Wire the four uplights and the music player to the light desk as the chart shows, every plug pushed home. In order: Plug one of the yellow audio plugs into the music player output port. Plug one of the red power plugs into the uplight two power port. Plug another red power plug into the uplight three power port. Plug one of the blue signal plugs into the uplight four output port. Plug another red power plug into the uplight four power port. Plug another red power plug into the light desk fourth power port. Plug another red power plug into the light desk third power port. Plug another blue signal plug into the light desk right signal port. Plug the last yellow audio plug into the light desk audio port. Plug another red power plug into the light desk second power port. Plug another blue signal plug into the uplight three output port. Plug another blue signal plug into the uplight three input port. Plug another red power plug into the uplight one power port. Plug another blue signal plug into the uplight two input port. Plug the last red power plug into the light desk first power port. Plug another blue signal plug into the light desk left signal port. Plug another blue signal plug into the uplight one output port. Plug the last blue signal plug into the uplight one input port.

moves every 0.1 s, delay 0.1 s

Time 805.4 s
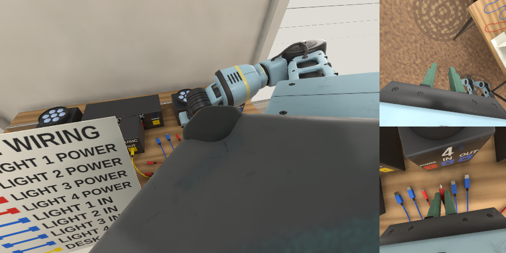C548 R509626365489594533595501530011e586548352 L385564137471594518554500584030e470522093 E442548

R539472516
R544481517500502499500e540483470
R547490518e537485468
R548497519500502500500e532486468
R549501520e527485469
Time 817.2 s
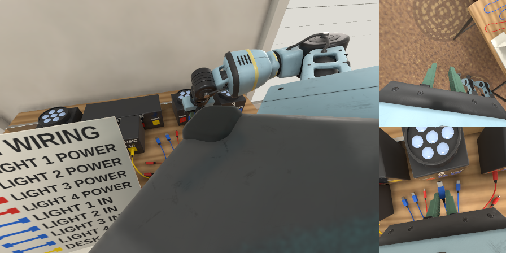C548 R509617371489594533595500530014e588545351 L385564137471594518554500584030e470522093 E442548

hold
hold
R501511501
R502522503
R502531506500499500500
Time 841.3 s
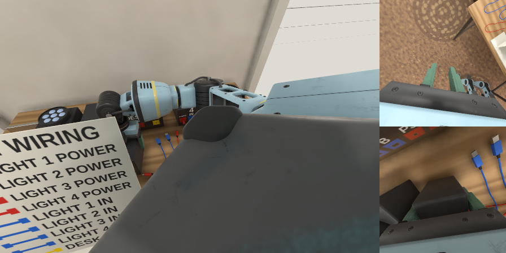C548 R444632340500600499600500510094e518576353 L385564137471594518554500584030e470522093 E442548

R500498501
R500488501
R500476500
R500467500
R501465499500499500460
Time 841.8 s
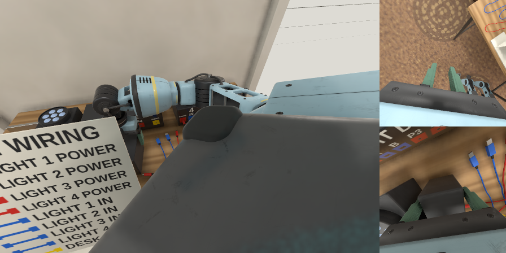C548 R443623340500600500599500510092e518573354 L385564137471594518554500584030e470522093 E442548

R504465497501493500460
R508467493503486500460
R511472488504478501490
R515481484504472502490
R518490482503469502490
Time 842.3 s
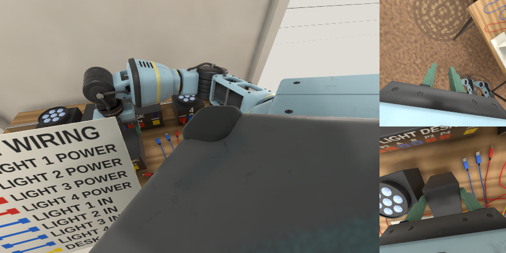C548 R449610336498600506592500540080e521567356 L385564137471594518553500584030e470522093 E442548

R517494483503468503500
R518497483503468503500
R518497483503469503500
R517497482502470503500
R517498482502469504500
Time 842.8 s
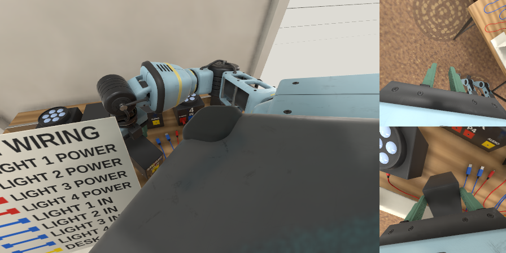C548 R458609326486599508553500585080e530566359 L385564137471594518554500584030e470522093 E442548

R518501483502469504500
R518508483501469504500
R515524485500473503500
R513536487500478502500e519510499
R513542491500485500500e514511497
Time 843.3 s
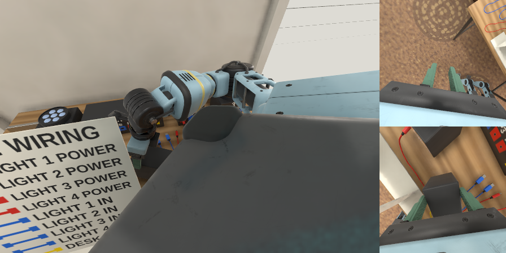C548 R463615318472596501504500600080e541567361 L385564137471594518553500585030e470522094 E442548

R516546496500491497500e513514497
R516537500498496495500e509511497
R501498503499500500500
hold
hold
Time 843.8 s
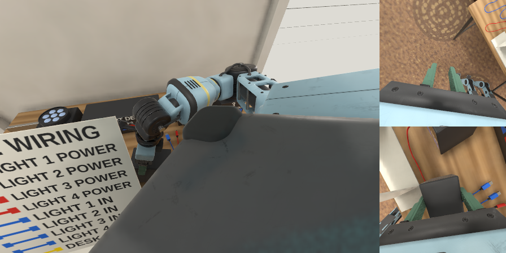C548 R464618316469595498496500600080e544568360 L385565137471594518554500584030e470522093 E442548

R501499500
hold
hold
hold
hold
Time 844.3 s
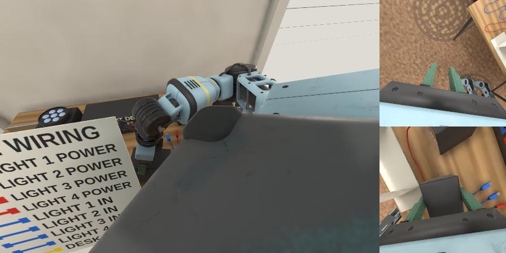C548 R464618316470595499496500600080e544568360 L385564137471594518553500584030e470522093 E442548

L500501500
hold
hold
hold
R500502500501500500514
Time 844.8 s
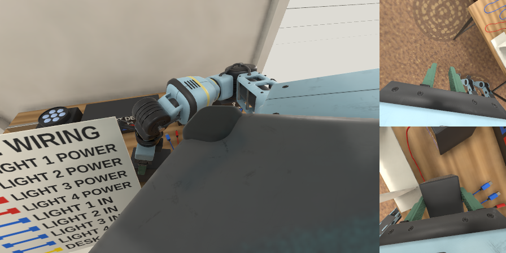C548 R464618317470595499496500600080e544568360 L385564137471594518554500584030e470522093 E442548

hold
hold
hold
hold
hold
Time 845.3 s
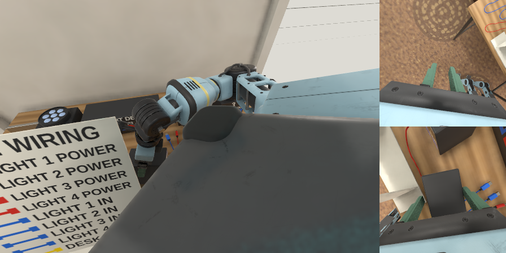C548 R464619317470595500496499600094e543568360 L385564137471594518554500584030e470522093 E442548

hold
hold
hold
hold
R500499500
hold
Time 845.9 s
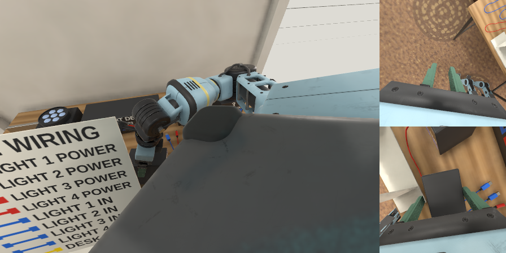C548 R464619317470595499496499600094e543568360 L385564137471594518554500584030e470522093 E442548

hold
hold
hold
hold
hold
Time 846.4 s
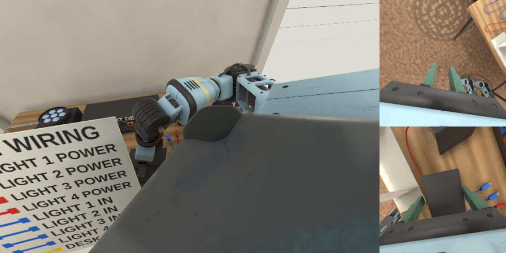C548 R464619317470595499496499600094e543568360 L385564137471594518554500584030e470522093 E442548

R502507499500500497500
R504514500500500494500
R506518499500500493500 L500500500
R506518499500500493500
R506518499500500493500
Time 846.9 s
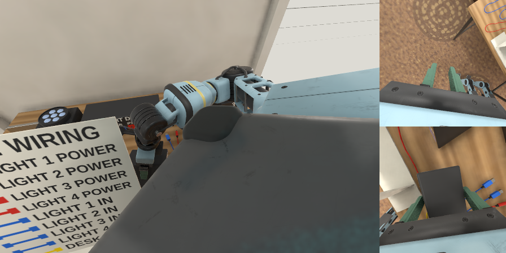C548 R466625317478598500496500600094e541571359 L385564137471594518554500584030e470522093 E442548

R506516500500500493500
R504513500500500495460
R502507500500500498490
R501503500500500500460
R501504500501500500490
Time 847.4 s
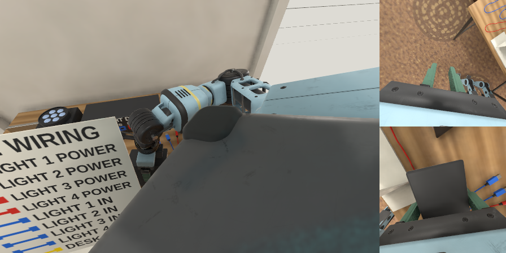C548 R467629317484599499496500600092e539572359 L385564137471594518554500584030e470522093 E442548

R501504500501500499490
R501504500501500499490
hold
R501504500500500500500
hold
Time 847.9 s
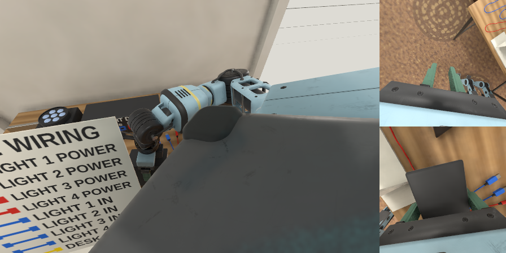C548 R467629317485599500496500600092e539572359 L385564137471594518554500584030e470522093 E442548

hold
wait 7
R500504500
hold
hold
hold
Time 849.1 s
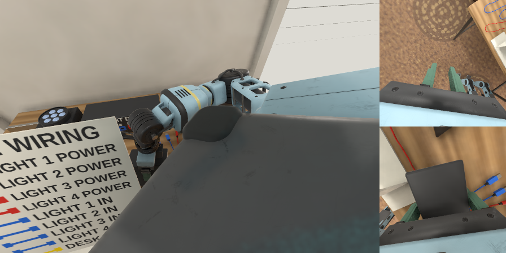C548 R467629317485599499496500600091e539572359 L385564137471594518554500584030e470522093 E442548

hold
R500503500501500500514
R500501501501500500510
hold
hold
R500501499498500498500
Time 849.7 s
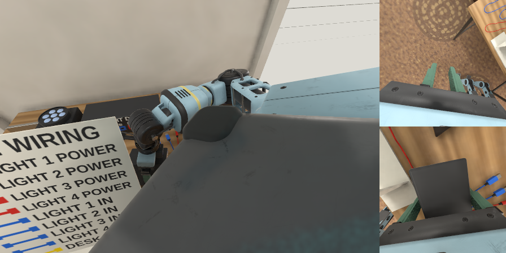C548 R468629317485599500496500600102e539572358 L385564137471594518554500584030e470522093 E442548

R500502498495500495500
R500503498494500494500
R500503498493499494500
R501503498493499494500
R501502498493499494500
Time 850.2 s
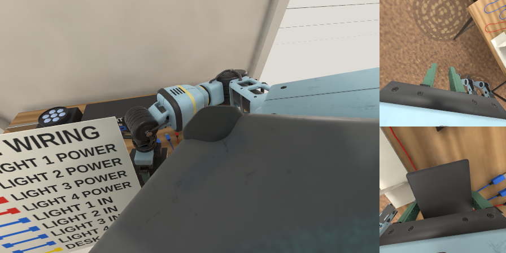C548 R468630316493599491496508600101e537572358 L385564137471594518554500584030e470522093 E442548

R501502498494499494500
R500502498494499495500
R500502499
R500501500499500499500
hold
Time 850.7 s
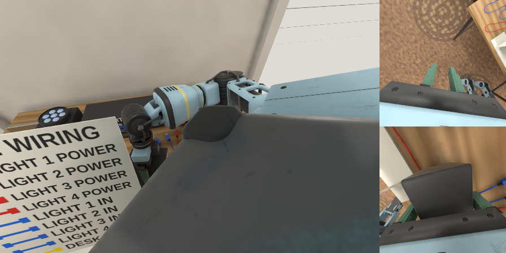C548 R468631315502598481496519598101e535573358 L385564137471594518554500584030e470522093 E442548

R500500500500500500460
R500500500500500500460
R500500500500500500460
R500500500500500500460
R500500499500500500490
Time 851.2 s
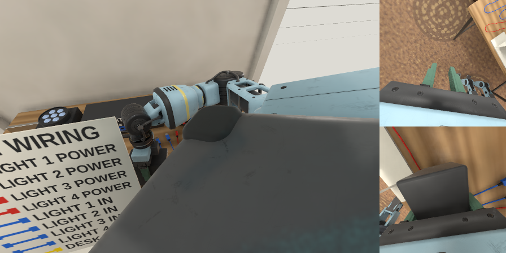C548 R468631316502598481496519598080e535573358 L385564137471594518554500584030e470522093 E442548

R500500499500500500490
R500500499500500500490
R500500500
hold
hold
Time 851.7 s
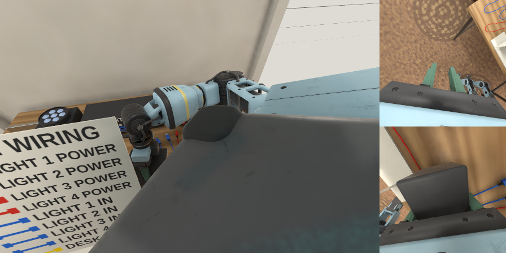C548 R468631315502598480496520598080e535573358 L385564137471594518554500584030e470522093 E442548

hold
hold
hold
R500495501504500501500
R500489502509501501500
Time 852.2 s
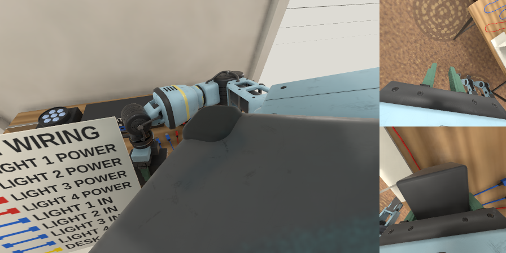C548 R468631316502598481496519598080e535573358 L385564137471594518554500584030e470522093 E442548

R499485502511502501500
R498483503510502501500
R498482505508505501500
R497483506507509501500
R495489509504514500500
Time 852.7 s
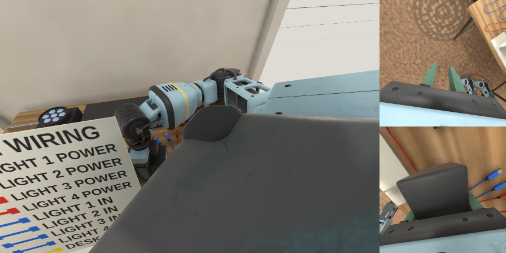C548 R467625318500600498503502600080e532570358 L385564137471594518554500584030e470522093 E442548

R494495510501519500500
R493497512500521500500
R493497512500521500500
R493497511500521501500
R493497511500521501500
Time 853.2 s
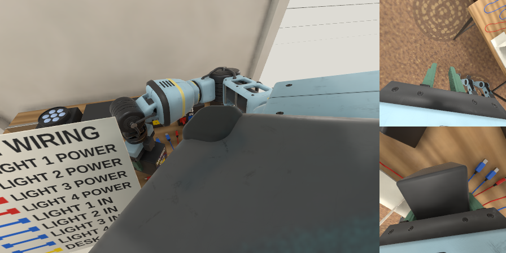C548 R464624323500600500538499593080e531571358 L385564137471594518554500584030e470522093 E442548

R493497511501522500500
R492496510500521500500
R491497508500520500500e496498499
R491498507500519500500e494498499
R490498505500519501500e493500498
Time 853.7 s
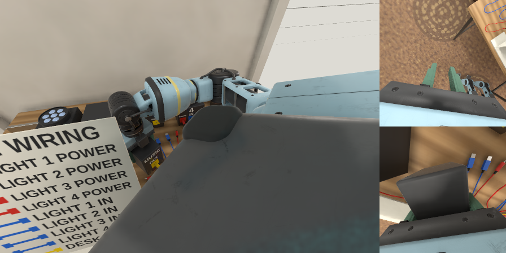C548 R459624329501600501571499571080e529571357 L385565137471594518554500584030e470522093 E442548

R490498503500518501500e493502498
R489497504500518500500e492501498
R489498504500519500500e491502497
R489497504500519500500e491502497
R489498504501518500500e491502497
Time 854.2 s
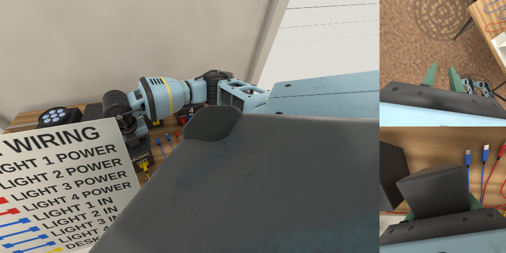C548 R454625332500600500591500542080e525573356 L385565137471594518554500584030e470522093 E442548

R488499503501518501500e490502497
R487501501500517501500e489503496
R485504499500513500500e487504494
R485506497500509500500e486505493
R490503497500505500500e491503495
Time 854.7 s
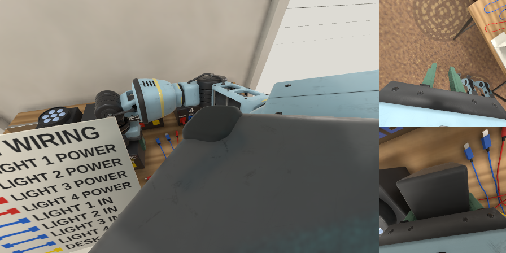C548 R446627333500600501599499514080e518575353 L385564137471594518553500585030e470522093 E442548

Re497500499
hold
hold
hold
hold
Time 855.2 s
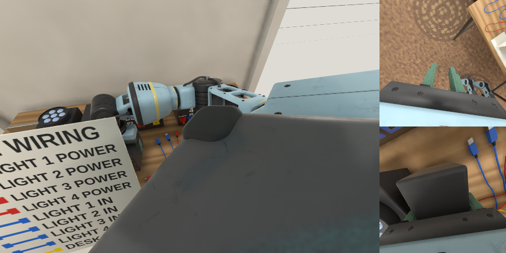C548 R445629332500600501599500511080e517576352 L385564137471594518554500584030e470522093 E442548

R500501499
R500506499
R501507499500501500500
R500503500
R500500500
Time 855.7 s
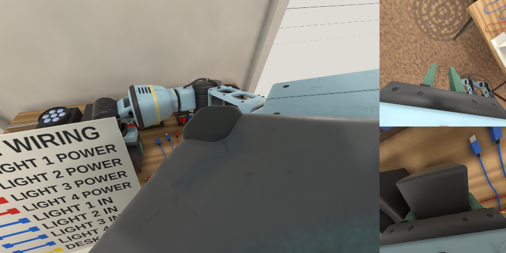C548 R445632332500600501600500510080e518577352 L385564137471594518554500584030e470522093 E442548

hold
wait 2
R500498500
R500500500
hold
hold
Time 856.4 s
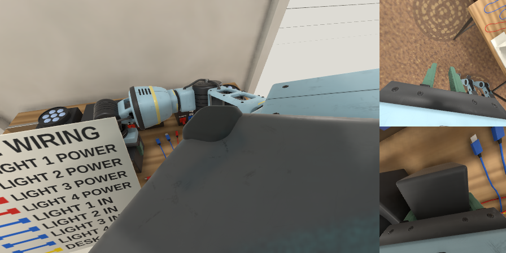C548 R445633333500600501599500510080e518577352 L385564137471594518554500584030e470522093 E442548

R500501500501500500514
R500501500501500500510
R500501500
R500498501
R500486501
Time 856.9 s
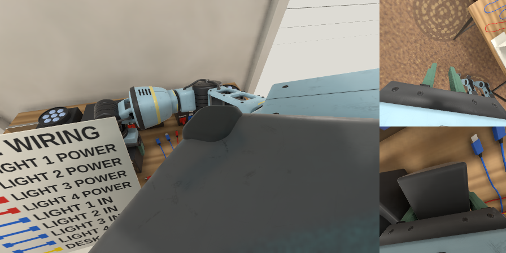C548 R444633333500600501600500510090e517577352 L385565137471594518553500584030e470522093 E442548

R501473500
R501462500
R501458500500499500500
R503458498501495500500
R508463496502489499500
